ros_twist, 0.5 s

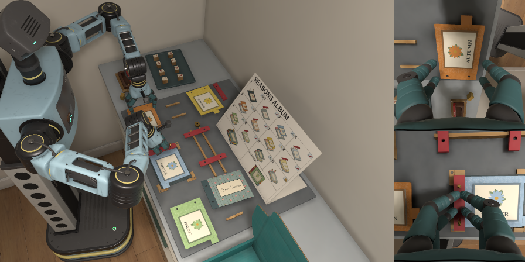R 427 -43 56, 36 13 -92, 28 -96 -2, 0, tips 19 -5 131, 19 8 130, -19 11 131, -19 -12 131. L 358 147 101, 0 0 -100, -96 -28 0, 80, tips 19 48 131, 19 -48 131, -19 -48 131, -19 48 131. Base. Camera 416 -797 1132, 12 60 -79, 99 -15 4

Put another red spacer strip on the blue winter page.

right_twist: {linear: {x: 0.000, y: 0.001, z: -0.015}, angular: {x: 0.00, y: 0.00, z: 0.00}}
right_gripper: {position: 0.000}
right_thumb: {thumb_x: 0.000, thumb_y: 0.000, thumb_z: 0.000}
right_index: {index_x: 0.000, index_y: 0.000, index_z: 0.000}
right_middle: {middle_x: 0.000, middle_y: 0.000, middle_z: 0.000}
right_ring: {ring_x: 0.000, ring_y: 0.000, ring_z: 0.000}
left_twist: {linear: {x: 0.000, y: 0.000, z: 0.000}, angular: {x: 0.00, y: 0.00, z: 0.00}}
left_gripper: {position: 0.080}
left_thumb: {thumb_x: 0.000, thumb_y: 0.000, thumb_z: 0.000}
left_index: {index_x: 0.000, index_y: 0.000, index_z: 0.000}
left_middle: {middle_x: 0.000, middle_y: 0.000, middle_z: 0.000}
left_ring: {ring_x: 0.000, ring_y: 0.000, ring_z: 0.000}
cmd_vel: {linear: {x: 0.000, y: 0.000}, angular: {z: 0.000}}
